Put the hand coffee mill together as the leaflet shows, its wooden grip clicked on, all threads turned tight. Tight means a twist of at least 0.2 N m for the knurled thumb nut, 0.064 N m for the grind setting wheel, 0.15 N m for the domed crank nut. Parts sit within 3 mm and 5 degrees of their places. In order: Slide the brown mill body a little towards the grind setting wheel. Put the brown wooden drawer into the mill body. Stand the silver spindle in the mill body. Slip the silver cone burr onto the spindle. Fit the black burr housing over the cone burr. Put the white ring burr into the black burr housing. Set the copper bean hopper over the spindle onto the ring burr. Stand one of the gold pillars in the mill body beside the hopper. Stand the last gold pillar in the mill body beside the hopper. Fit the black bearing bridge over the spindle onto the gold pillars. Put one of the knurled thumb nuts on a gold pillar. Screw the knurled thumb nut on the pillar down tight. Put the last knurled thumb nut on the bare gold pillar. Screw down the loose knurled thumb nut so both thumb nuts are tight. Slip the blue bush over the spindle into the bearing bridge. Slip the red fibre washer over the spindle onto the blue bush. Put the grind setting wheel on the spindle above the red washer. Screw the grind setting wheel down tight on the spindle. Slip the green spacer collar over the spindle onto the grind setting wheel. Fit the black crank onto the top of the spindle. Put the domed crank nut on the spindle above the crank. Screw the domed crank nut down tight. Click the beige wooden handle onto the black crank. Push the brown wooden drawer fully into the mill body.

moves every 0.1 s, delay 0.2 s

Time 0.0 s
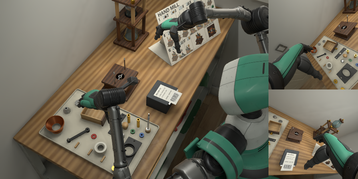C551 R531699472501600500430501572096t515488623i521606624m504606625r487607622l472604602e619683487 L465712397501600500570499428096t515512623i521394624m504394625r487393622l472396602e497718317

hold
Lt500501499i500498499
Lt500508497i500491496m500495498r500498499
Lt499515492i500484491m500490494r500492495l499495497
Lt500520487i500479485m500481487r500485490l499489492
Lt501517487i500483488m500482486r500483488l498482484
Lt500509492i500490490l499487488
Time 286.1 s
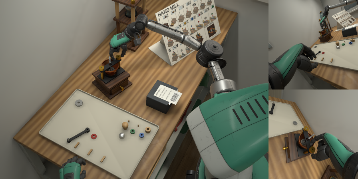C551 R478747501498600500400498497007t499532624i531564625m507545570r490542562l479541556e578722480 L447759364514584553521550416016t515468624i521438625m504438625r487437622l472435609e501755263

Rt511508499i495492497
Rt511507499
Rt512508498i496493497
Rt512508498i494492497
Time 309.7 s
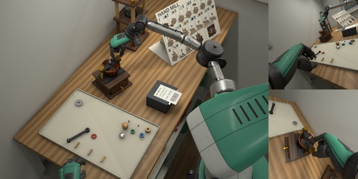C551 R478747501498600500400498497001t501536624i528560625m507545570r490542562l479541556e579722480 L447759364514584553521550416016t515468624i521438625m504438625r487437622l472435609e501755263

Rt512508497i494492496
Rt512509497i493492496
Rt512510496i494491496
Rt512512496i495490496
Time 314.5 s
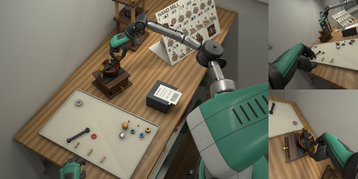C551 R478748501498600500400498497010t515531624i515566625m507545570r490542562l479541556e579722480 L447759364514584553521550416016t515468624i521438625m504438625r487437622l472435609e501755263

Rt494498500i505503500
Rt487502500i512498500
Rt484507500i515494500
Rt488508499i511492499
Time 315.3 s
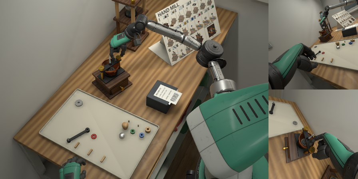C551 R478748501498600500400498497003t500535624i530561625m507545570r490542562l479541556e579722480 L447759364514584553521550416016t515468624i521438625m504438625r487437622l472435609e501755263

R500500499t511507499
Rt511507498i494493497
Rt512508497i494492496
Rt512509497i493492496
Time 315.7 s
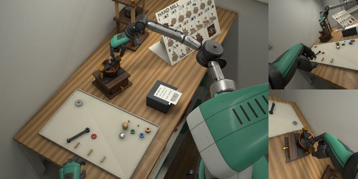C551 R478747501498600500400498497002t503535625i528560625m507545570r490542562l479541556e579722480 L447759364514584553521550416016t515468624i521438625m504438625r487437622l472435609e501755263

Rt512510497i494491497
Rt512511497i494490497
Rt512513496
hold
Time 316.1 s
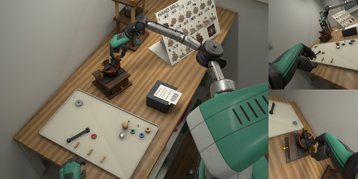C551 R478748501498600500400498497008t508531624i520564625m507545570r490542562l479541556e579722480 L447759364514584553521550416016t515468624i521438625m504438625r487437622l472435609e501755263

Rt506499500i498502500
Rt504496500i498505500
Rt503496500i498505500
Rt497497499i502503499
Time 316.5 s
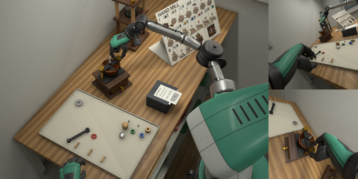C551 R478748501498600500400498497013t515528625i515567626m507545570r490542562l479541556e579722480 L447759364514584553521550416016t515468624i521438625m504438625r487437622l472435609e501755263

Rt489500500i509500500
Rt484505500i514496500
Rt486508500i514493500
Rt494509499i507492499
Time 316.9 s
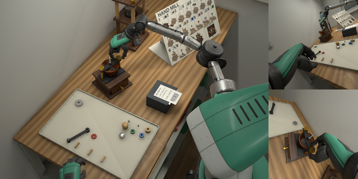C551 R478748501498600500400498497016t509526624i521570625m507545570r490542562l479541556e579722480 L447759364514584553521550416016t515468624i521438625m504438625r487437622l472435609e501755263

Rt503511499i499490498
Rt509512498i494488497
Rt511509500i494491498
Rt511508499
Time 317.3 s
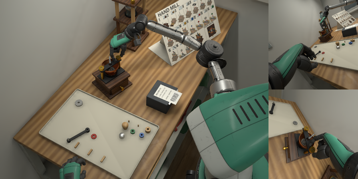C551 R478748501498600500400498497002t501536624i529559624m507545570r490542562l479541556e579722480 L447759364514584553521550416016t515468624i521438625m504438625r487437622l472435609e501755263

Ri495493498
Rt511508498i494493497
Rt512508497i493492496
Rt514509497i494492496
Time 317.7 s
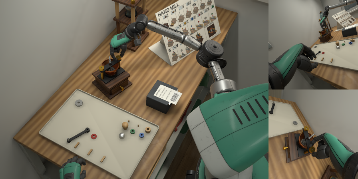C551 R478748501498600500400498497003t503535624i526561625m507545570r490542562l479541556e579722480 L447759364514584553521550416016t515468624i521438625m504438625r487437622l472435609e501755263

Rt514510497i494491497
Rt513512496i495490497
Rt511513496
Rt506500500i497501500
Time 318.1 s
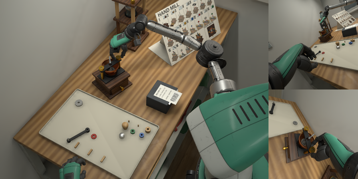C551 R478748501498600500400498497009t510531624i518565625m507545570r490542562l479541556e579722480 L447759364514584553521550416016t515468624i521438625m504438625r487437622l472435609e501755263

Rt504498500i498503500
Rt504496500i499505500
Rt500497500i500504500
Rt493499500i507502500
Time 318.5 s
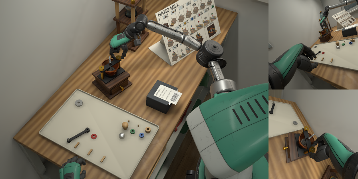C551 R478748501498600500400498497014t516528624i515568625m507545570r490542562l479541556e579722480 L447759364514584553521550416016t515468624i521438625m504438625r487437622l472435609e501755263

Rt486503500i513497500
Rt484507500i515493500
Rt489508499i509492499
Rt499510499i501491499
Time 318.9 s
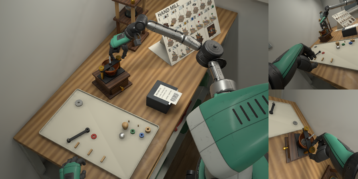C551 R478748501498600500400498497014t506528625i525569626m507545570r490542562l479541556e579722480 L447759364514584553521550416016t515468624i521438625m504438625r487437622l472435609e501755263

Rt507512499i495489498
Rt510512499i493488497
Rt511508499i495492497
Rt511507499
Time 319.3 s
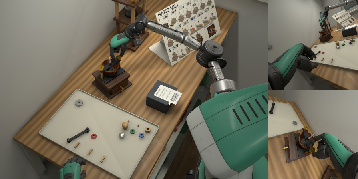C551 R478748501498600500400498497001t501536624i528559625m507545570r490542562l479541556e579722480 L447759364514584553521550416016t515468624i521438625m504438625r487437622l472435609e501755263

Rt512508498i495493497
Rt512509498i494493497
Rt513509497i493493497
Rt514510496i494491496
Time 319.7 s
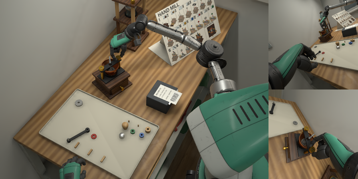C551 R478748501498600500400498497003t503534624i526561625m507545570r490542562l479541556e579722480 L447759364514584553521550416016t515468624i521438625m504438625r487437622l472435609e501755263

Rt514511496i494490496
Rt513512496
Rt512513497i498489497
Rt507511497i500491497
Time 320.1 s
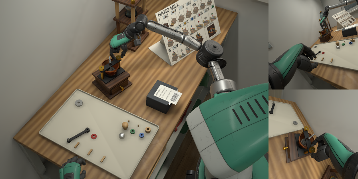C551 R478748501498600500400498497009t510531624i517565625m507545570r490542562l479541556e579722480 L447759364514584553521550416016t515468624i521438625m504438625r487437622l472435609e501755263

Rt506503499i499499499
Rt505496500i498505500
Rt505496500i498505500
Rt503497500
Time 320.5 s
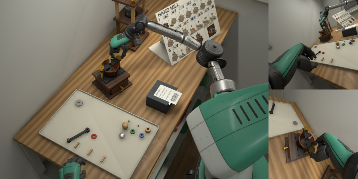C551 R478748501498600500400498497012t514529624i515567625m507545570r490542562l479541556e579722480 L447759364514584553521550416016t515468624i521438625m504438625r487437622l472435609e501755263

Rt500498500i500502500
hold
Rt500501500
Rt500499500i500499500m500500501r500500501
Rt499498500m500499504r500500502l500499503
Rl500498503
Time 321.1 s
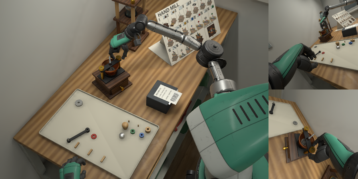C551 R478748501498600500400498497017t516526624i515571625m507545570r490542562l479541556e579722480 L447759364514584553521550416016t515468624i521438625m504438625r487437622l472435609e501755263

R500497500t499498500i501500500r500500502l500499503
R500487500
R500475500r500499501
R499462501
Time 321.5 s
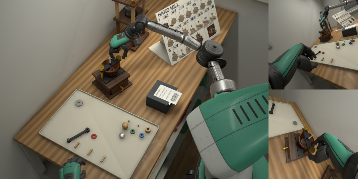C551 R478744501498600500400498497018t515524624i516570625m507544574r490541565l479539560e578722480 L447759364514584553521550416016t515468624i521438625m504438625r487437622l472435609e501755263

R499457501r500499501
R499461500
R500472500
R500486500
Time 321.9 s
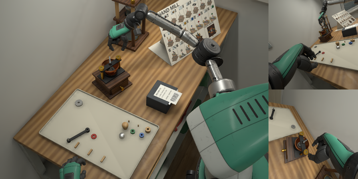C551 R477730502498600500400498497019t515523624i516570625m507544574r490540566l479539560e572717478 L447759364514584553521550416016t515468624i521438625m504438625r487437622l472435609e501755263

R500495500
hold
hold
Ri499501500
Rt500494502i499507502
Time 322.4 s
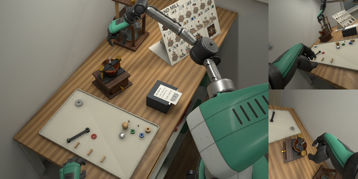C551 R477727502498600500400498497019t515523624i516571625m507544574r490540566l479539560e571716478 L447759364514584553521550416016t515468624i521438625m504438625r487437622l472435609e501755263

Rt500483502i499519502
Rt500472500i500528499
Rt500472498i501526497
Rt500480497i501517497
hold
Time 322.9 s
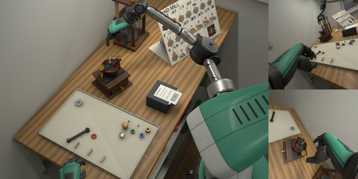C551 R477727502498600500400498497059t515497625i515599626m507544574r490540566l479539560e571716478 L447759364514584553521550416016t515468624i521438625m504438625r487437622l472435609e501755263

hold
hold
R501503500t500503501i500496501
R500505500t500509501i500491501
R500507500t500511501i500488500
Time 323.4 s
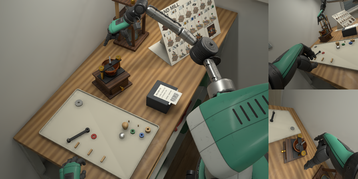C551 R477727502498600500400498497070t515488623i516603625m507544574r490540566l479539560e571716478 L447759364514584553521550416016t515468624i521438625m504438625r487437622l472435609e501755263

R500507500t500511500
R500507500t500509498i499491491
R500507500t500511491i500488483
R500507500t501513483i501489484
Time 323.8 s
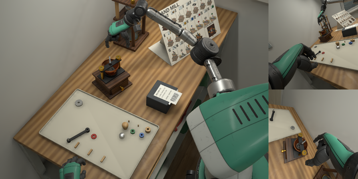C551 R477730502498600500400498497046t515504623i515585621m507544574r490540566l479539560e572717478 L447759364514584553521550416016t515468624i521438625m504438625r487437622l472435609e501755263

R500507500t501510485i502490491
R500507500t500510490i501492497
R501507500t500509497i500496500
R501507500t500504499i500497500
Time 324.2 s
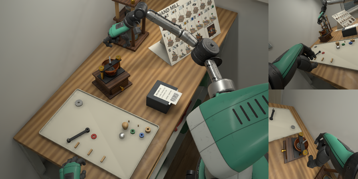C551 R477733502498600500400498497025t516518607i517572608m507544574r490540566l479539560e573718479 L447759364514584553521550416016t515468624i521438625m504438625r487437622l472435609e501755263

R500507500t500503500
R499507500
R500507500
R500506500t500499499i500498499
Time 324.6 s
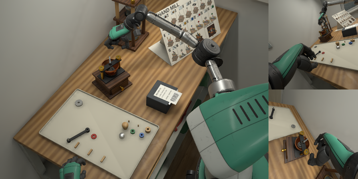C551 R477736502498600500400498497020t516522607i517571608m507544574r490540566l479539560e574720479 L447759364514584553521550416016t515468624i521438625m504438625r487437622l472435609e501755263

R501506500t501502499i501495499m500500498r500500498l500500498
R500507500t501500500i500499500m500500501r499500500l501500500
R500507500t501501500i500502500r500500501e502499501
R500507500r500500501l500500501e503497501
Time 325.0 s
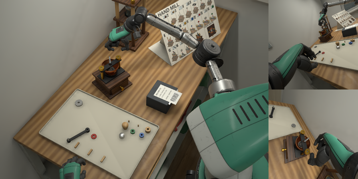C551 R477739502498600500400498497017t517524606i517567607m507544573r490540565l479539559e575721479 L447759364514584553521550416016t515468624i521438625m504438625r487437622l472435609e501755263

R500507500e503500500
R500511500
R500514500
R501519500
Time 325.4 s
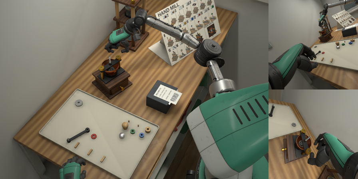C551 R477743502498600500400498497018t517524606i517570607m507544575r490540566l479539560e576721479 L447759364514584553521550416016t515468624i521438625m504438625r487437622l472435609e501755263

R501520500
R500514500
hold
hold
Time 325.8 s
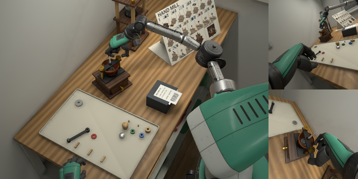C551 R477750502498600500400498497018t517524606i517570607m507544575r490540566l478539560e578723480 L447759364514584553521550416016t515468624i521438625m504438625r487437622l472435609e501755263

hold
Rt500505501i500496501
hold
Rt500504500i500495500
Rt500498500i501495500
Ri501495500
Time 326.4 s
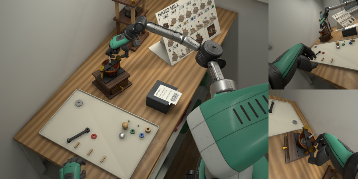C551 R477750502498600500400498497013t517527607i517566608m507544575r490540566l478539560e578723480 L447759364514584553521550416016t515468624i521438625m504438625r487437622l472435609e501755263

Ri501495500
R500501500t500504498i500496498m500500499
R501501500i500497498m500500498r500500499l500500499
R501502500t500505498i500496498r500500498l500500498
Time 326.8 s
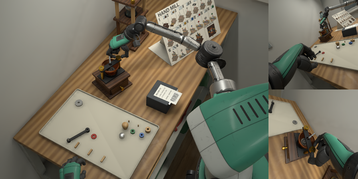C551 R477750502498600500400498497013t517525607i518562608m507544575r490540566l478539560e578723480 L447759364514584553521550416016t515468624i521438625m504438625r487437622l472435609e501755263

R500503500t500503499i501495498m500500498
R500505500
R500506500
Rr500501499l501500499
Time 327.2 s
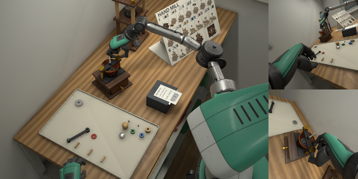C551 R477750502498600500400498497011t517528606i518564608m507544572r490540564l478539558e578723480 L447759364514584553521550416016t515468624i521438625m504438625r487437622l472435609e501755263

hold
R500507500
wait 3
R499507500500502499500t500503499i501492498m500500499
R499507500500506499500
R500507500500510499500t500505499i501491497m500500499r500500499l500500499
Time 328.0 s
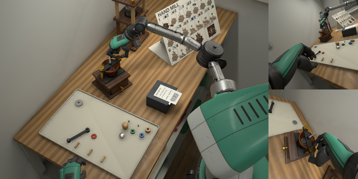C551 R477750502497600500400497497011t517528606i518564608m507544572r490541563l479539557e579723480 L447759364514584553521550416016t515468624i521438625m504438625r487437622l472435609e501755263

R500507501500511499500
R499507501500511499500t502506498i502490496m500500499
R499507501499512499500
R500507501499512499500t503507497i502489495r500500499
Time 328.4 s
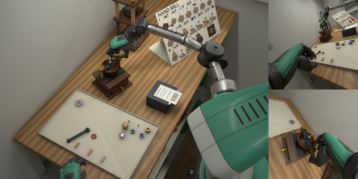C551 R477750502498600501401498512011t515528606i518564608m507544570r490541562l479539556e580723480 L447759364514583553521550416016t515468624i521438625m504438625r487437622l472435609e501755263

R500507501500512500500
R500507501500511500500t504509497i502488495m500500499l500501499
R500507501500511499500
R499507501500512499500t505510496i502486494
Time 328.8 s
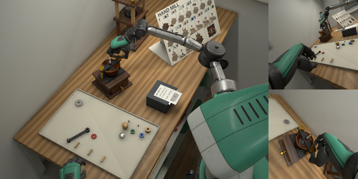C551 R477750502497600501404497527011t515528606i518564608m507544570r490541562l479540556e581723480 L447759364514583553521550416016t515468624i521438625m504438625r487437622l472435609e501755263

R499507501500512499500
R500508501499512499500t505511495i501485493m500500499r499501499
R500508501499512499500
R500508501500512499500t505513495l500500499
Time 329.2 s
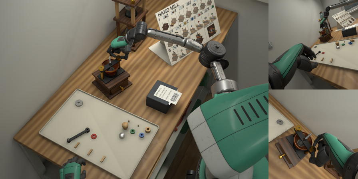C551 R477750502498600501408498540011t515528606i519564608m507544569r490541561l479540555e581723480 L447759364514584553521550416016t515468624i521438625m504438625r487437622l472435609e501755263

R500508501500512499500
R500508501500512499500t505514494i503483492m500500499r500500499
R500508501500512499500
R500508501500512499500t506515493i503482491
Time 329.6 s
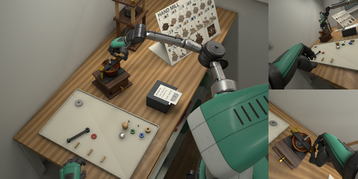C551 R477750501498600501417498556011t514528606i518564608m507544568r490542560l478540555e580723480 L447759364514583553521550416016t515468624i521438625m504438625r487437622l472435609e501755263

R500508501499512500500
R500508500499509500500t507516493i502481490m500500499r500500499l501500499
R498507498
R498507499500502498500t505517493i496480489
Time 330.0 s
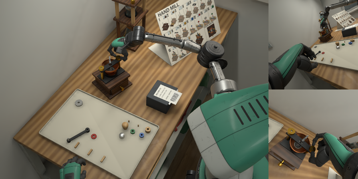C551 R478750502497600501426497568010t516529606i526563608m507544567r490541560l478540554e579723480 L448759364514584553521550416016t515468624i521438625m504438625r487437622l472435609e501755263

Rt508518492i503479488
hold
R500508501500503500500t508519491i505479487m500500499r500501499
R500508501500507499500
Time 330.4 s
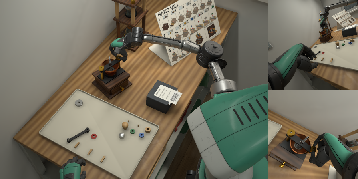C551 R477750501498600501427498568010t514529606i517564608m507544566r490541559l479540553e578723480 L447759364514583553521550416016t515468624i521438625m504438625r487437622l472435609e501755263

R500508501500511499500t508520490i505478486l500501499
R500508501499512499500
R500508501500510499500t508521490i505477486r500500499
Rt508522489i505476485m500501499
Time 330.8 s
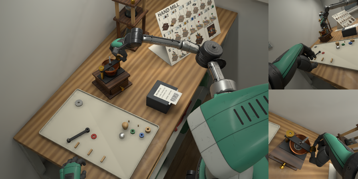C551 R478750501498600501434498575011t514529606i518564608m507544566r490542558l479541553e577723480 L447759364514583553521550416016t515468624i521438625m504438625r487437622l472435609e501755263

hold
Rt509523488i505476484
hold
R500508501499504500500t509524487i505475483m500500499r500501499l500500499
R500507501499508500500
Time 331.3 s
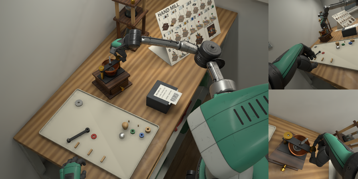C551 R478750501499600502438498578011t514529606i518564608m507545565r490542558l478541552e576723480 L447759364514583553521550416016t515468624i521438625m504438625r487437622l472435609e501755263

R500508501499511499500t510525487i506474483
R500508501500512499500
R500508501500512499500t510526485i506473481
R500508501500512499500
